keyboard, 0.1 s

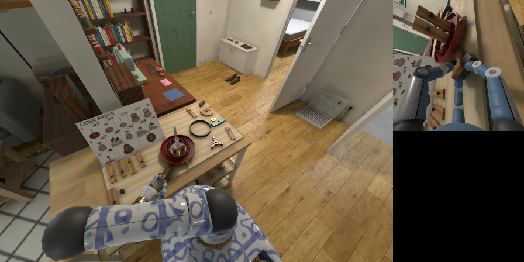R -198 791 333, 34 38 86, -14 92 -36, 28, tips 0 -20 146, 20 11 147, -19 11 147. Base. Camera 854, 0 75 66, 100 0 0

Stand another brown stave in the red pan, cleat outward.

> x13 thumb 0 3 0 index -2 -2 -1 middle 2 -2 -1
